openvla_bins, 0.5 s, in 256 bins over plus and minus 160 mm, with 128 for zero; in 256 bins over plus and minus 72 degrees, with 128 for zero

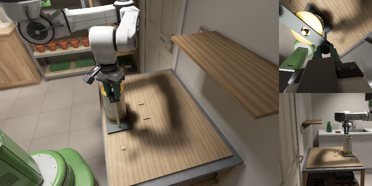R -105 5 601, 2 74 68, 91 27 -31, 30. Base. Camera 658, -2 -74 -67

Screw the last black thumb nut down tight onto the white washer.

128 128 128 129 173 169 0 128 128 128
